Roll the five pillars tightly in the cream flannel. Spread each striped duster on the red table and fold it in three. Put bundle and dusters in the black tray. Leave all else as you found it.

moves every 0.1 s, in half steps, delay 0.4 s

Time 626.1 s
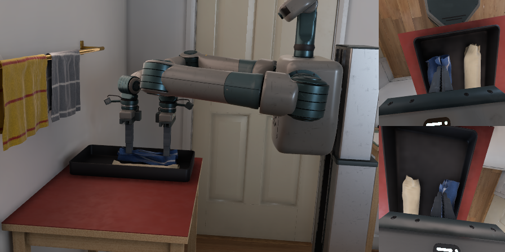C513 R446624653500600500510500599004e506538711 L483624649500600500490500401003e480537566

R501518483 L501518483
R500512487 L501514486
R500508490 L501510488
R501504493
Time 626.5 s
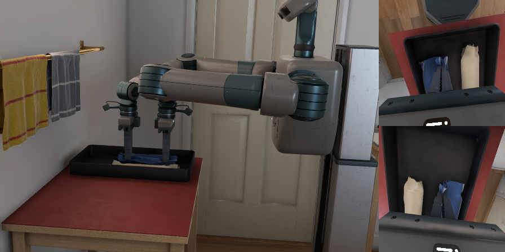C513 R446628649500600500510500599004e504540708 L483628645500600500490500401003e479539563

hold
hold
hold
R501502498 L502500497
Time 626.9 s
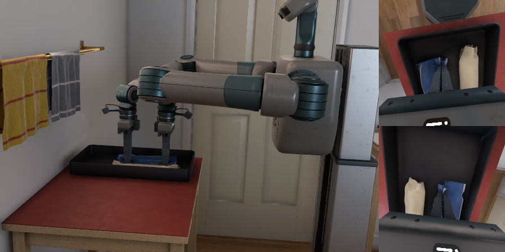C513 R446630647500600500510500599004e503542707 L483631643500600500490500401003e479541561

L502502497
R501504498
R501502498 L501502498
hold
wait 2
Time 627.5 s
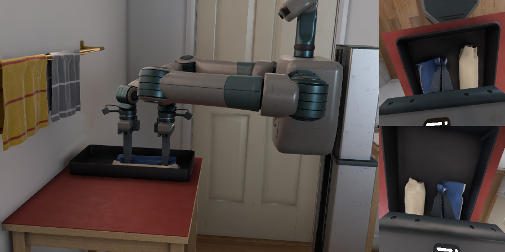C513 R446631647500600500510500599004e503542707 L483631643500600500490500401003e479541561

hold
R501500496500500500510 L502502497500498500510
R501502493500500500504 L502502491500498500505
R501500488499500502496 L501500488
R501500488 L501500488
R501500488500500500505 L501502488500500500510
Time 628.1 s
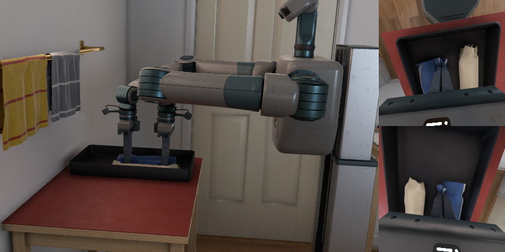C513 R446631647500600500510500599007e503542707 L483631643500600500490500401003e479541561

R500500490 L500502490
R500500490500500500505 L500500490500500500505
L499500489
R501500493502500501505 L500502490500500500505
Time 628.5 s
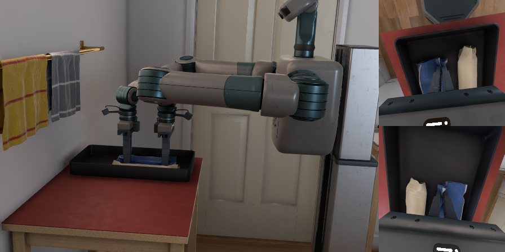C513 R445631646499600499510501599015e503543706 L483631642500600500491500400007e479541560

R502502491 L500502490
R500502490500500500505 L500502490500500500504
R500502490 L499500489
R502500491500500500504 L500502490498500499505
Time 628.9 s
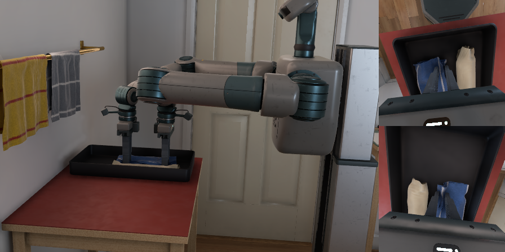C513 R445631644500600500510501599025e502543705 L483631641500600500491500400026e478541559

R501502493
L501502493
hold
hold
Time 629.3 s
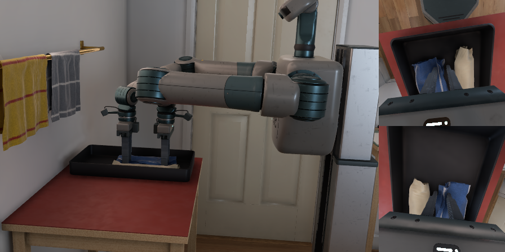C513 R445631643500600500510500599035e502543704 L482631639500600500491500400035e478541558

hold
hold
R502500497 L500500497499500502500
R501492498 L501494498
